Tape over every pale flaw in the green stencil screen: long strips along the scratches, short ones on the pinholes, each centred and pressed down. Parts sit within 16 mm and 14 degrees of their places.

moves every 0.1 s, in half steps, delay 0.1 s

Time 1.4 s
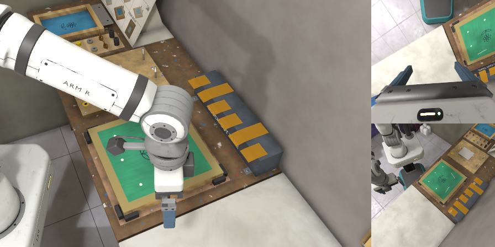C548 R500664349501600500493500600110e413574363

hold
B497500500
B488500500
B476500500
B465500501
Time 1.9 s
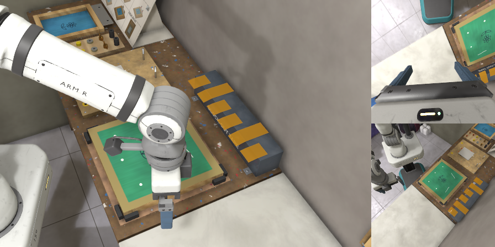C548 R496664349500600500493500600110e408574362

B456500501
B451500501
B449500502
B450500502
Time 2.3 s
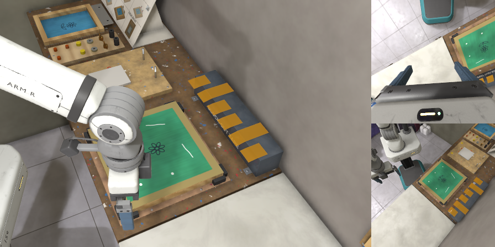C548 R476664348501600500493500600110e389574361

B455500502
B463500502
B473500502
B486500502
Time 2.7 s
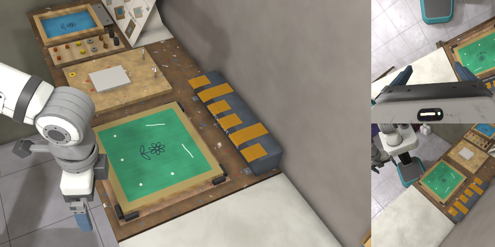C548 R460663347501600500493500600110e373574360

hold
hold
hold
hold
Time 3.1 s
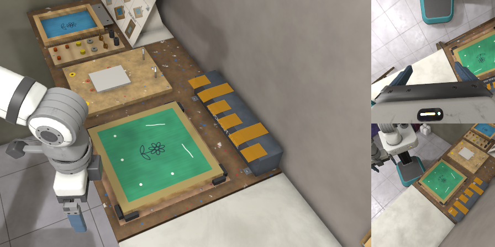C548 R460664347501600500493500600110e372574360

hold
hold
hold
hold
R523510500497506494500 B500500500
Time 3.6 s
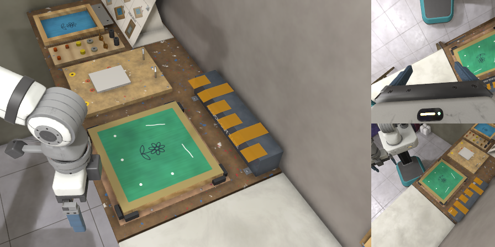C548 R460664347501600500493500600110e372574360

R551524500496514487500
R576536503494520483500
R586540504494524480500
R579538505497522480500
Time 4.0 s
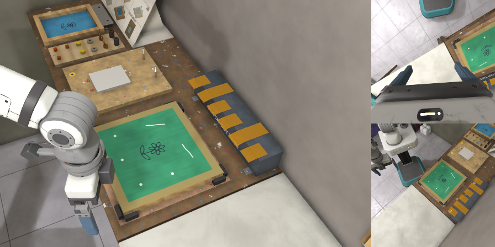C548 R468668347508600497502503600110e378575360

R564530507499518482500
R537516503499510487500
hold
R501500501
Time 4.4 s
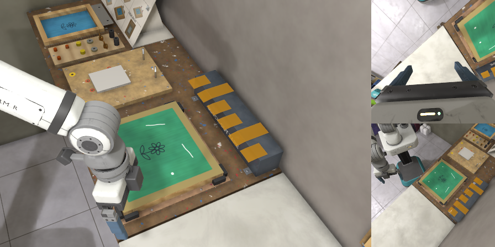C548 R482674348519598493515504599110e386578360

hold
R504502501500502500460
R523510503500506494460
R548522508501512487460
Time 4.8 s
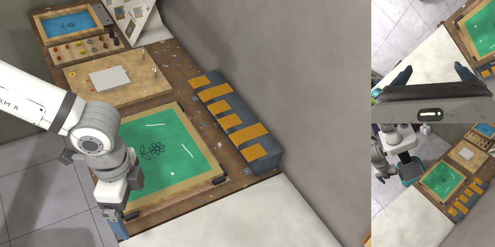C548 R483674348519598493516504599110e387579360

R574534517503518480460
R588544522506522475460
R595546529507524470460
R596548534508524469460
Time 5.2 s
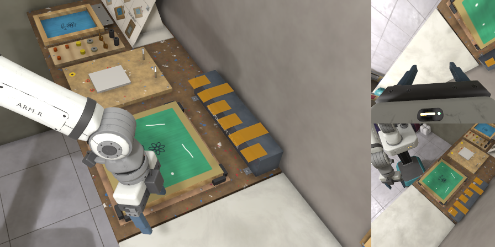C548 R498682351532594492529498596075e398584361

R595548541513522470462
R592548546515522470500
R586546552520520469500
R581546555521518470500
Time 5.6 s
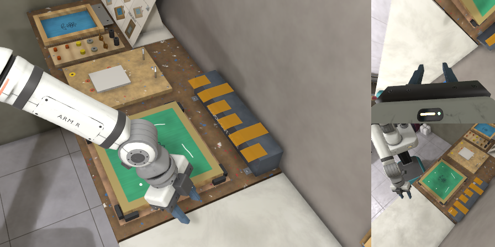C548 R515690359548588493541485590044e408589363

R575544558524516470500
R570544563527514473500
R564544569528514474500
R558544569530512476500
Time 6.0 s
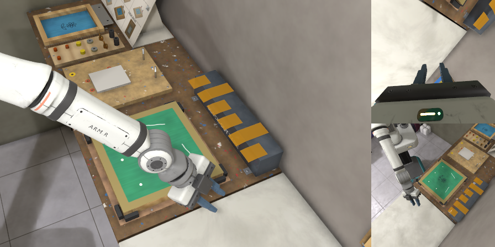C548 R532701373565576502545459579033e421601368

R550542572531510477500
R544542575535508479500
R536540578537504480500
R531540576537504483500
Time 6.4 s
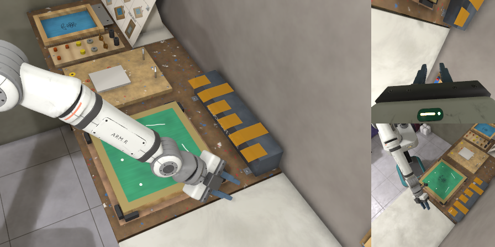C548 R542710387576563513543436564033e430611373

R523538576537502486500
R519538578538502487500
R512538576538500487500
R507536575538498490500
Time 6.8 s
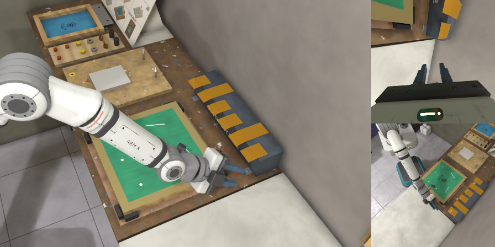C548 R547718403582550527537418543033e436622378

R502532569537498491500
R497530562534498494500
R495524551528496497500
R494516537521496499500
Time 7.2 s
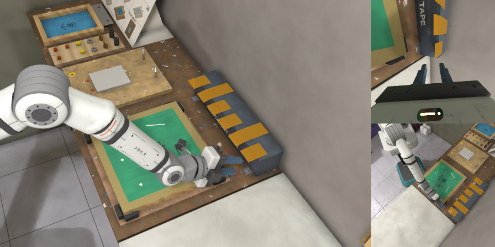C548 R547725417584538539532408522033e440631382

R497508520513498499500
hold
R499500501
hold
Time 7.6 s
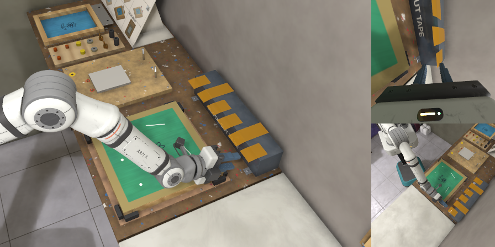C548 R547727421584534543531406515033e441633383

hold
hold
R516498507
R530496515
R533498518
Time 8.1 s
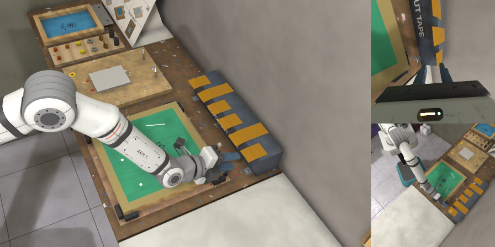C548 R549726422584534543530406515033e442635384

R528498514499500499467
R525496511
R524494513
R516496507
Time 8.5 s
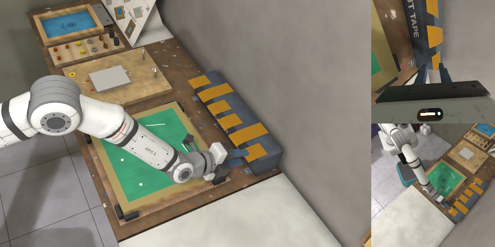C548 R555726425584534543530406516021e443639385

R506498503
hold
hold
hold
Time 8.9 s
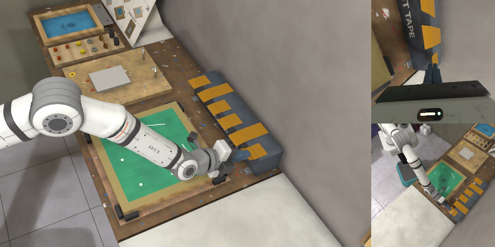C548 R556725426584534543530406516000e443639385

hold
hold
hold
R510482504
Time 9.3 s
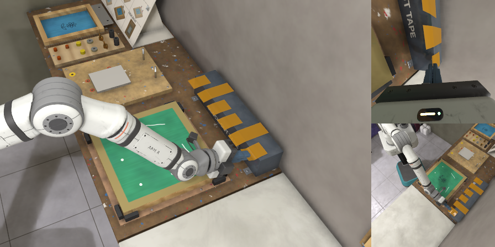C548 R556726426584534543530406516000e443639385

R521464510
R527446515
R518442513500500503500
R484446501499500504500
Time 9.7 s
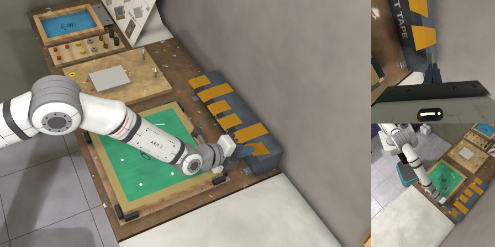C548 R560718428584534543530406516000e442636386

R442460487497500506500
R409480481496500507500
R398498478496500510500
R394516479494500511500
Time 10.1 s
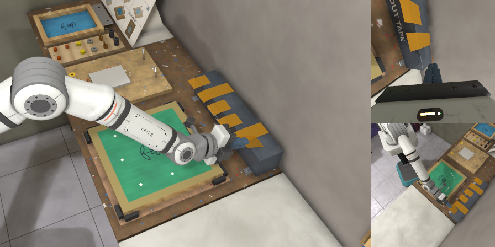C548 R548711425582539542534408518000e434621384

R391526482493500513500
R391534485493500513500
R394536488494500511500
R400540488496500510500
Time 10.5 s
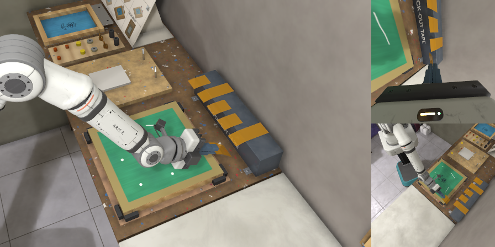C548 R526717422579547540542412521000e428612385

R409536489494500509500
R428530490496498507500
R446522495
R470514496500500503500
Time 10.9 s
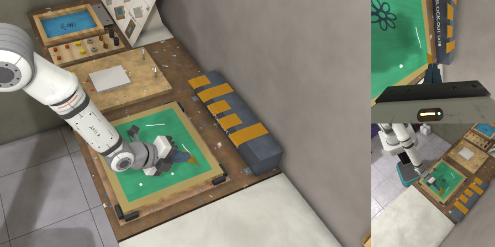C548 R509723419576552539546415524000e425609385

hold
hold
R500500500
R499504499499500501500
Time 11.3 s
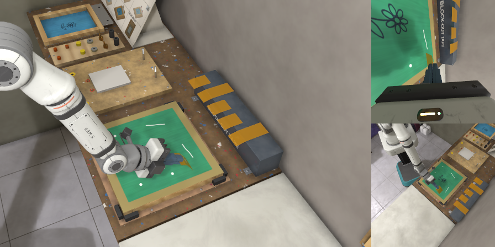C548 R507725419575553539547415524000e425609386

R489520494496500507500
R479536490493500513500
R467546485492500517500
R460546480492500517500
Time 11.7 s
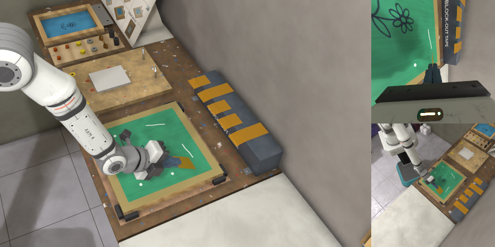C548 R504730418572559537552419527000e426610386

R465536482492500514500
R474526486494500511500
R487518493
R494514497
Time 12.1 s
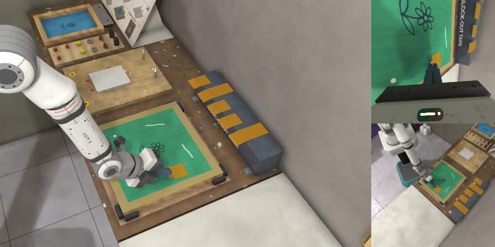C548 R498737415566567534560426530000e427611385

R500510500
hold
hold
R501508501499500501513
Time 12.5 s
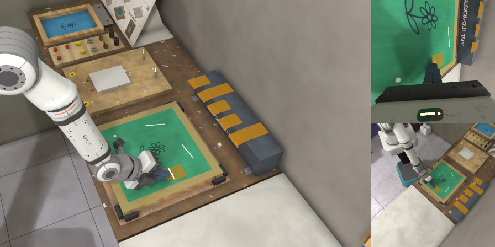C548 R497737414567566534559425530000e427611385

hold
hold
hold
R496512499
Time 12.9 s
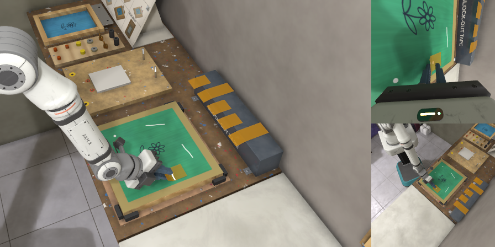C548 R498737415567565534558424530012e427611386

R496508499
R496504499
R493502496
R489502494
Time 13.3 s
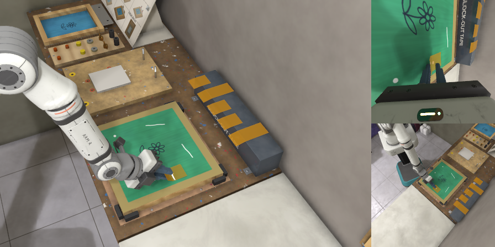C548 R498736415567566534559425530013e427610385

R477502489
R470502485
R476502487
hold
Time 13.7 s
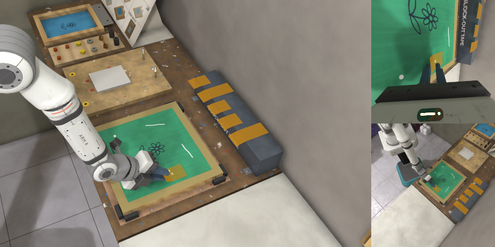C548 R494736413567566534559425530013e426609385

hold
hold
R507492504499500501487
R520484511
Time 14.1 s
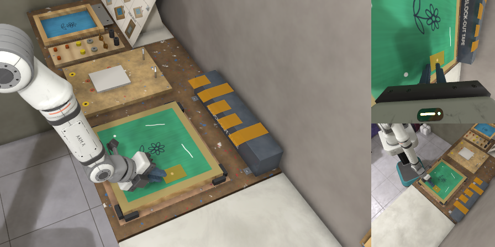C548 R494736412566567534559425531013e426609385

R544484524500500500500
R561494532
R569506535
R564516532
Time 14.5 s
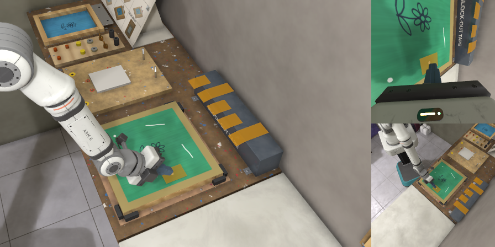C548 R503734418566567534560426531000e427611387

R544524521
R521528510
R506520503
R497516500
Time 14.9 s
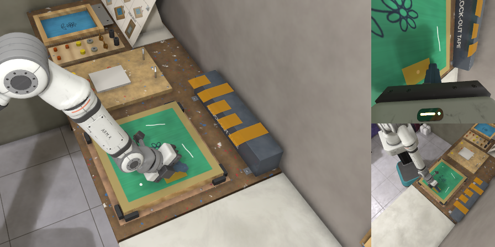C548 R511738421567566534559425531000e431617388

R489516494
R476514487
R462514482
R453516476
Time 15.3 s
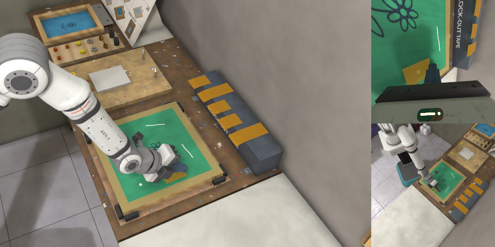C548 R509737421568565534558424530000e430616388

R448516473
R446516472
R446516472
R448516473
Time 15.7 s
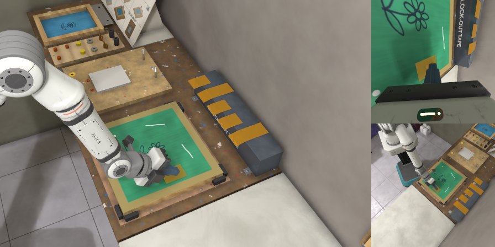C548 R502737417568564535557424530000e429613386

R460516480
R473516487
hold
hold
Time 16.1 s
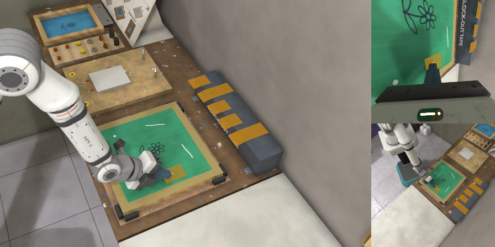C548 R498738415568564535557423530000e428612386

R492492503497500506532
R501470516500500503500
R528456545504500493500
R550458569508500486500
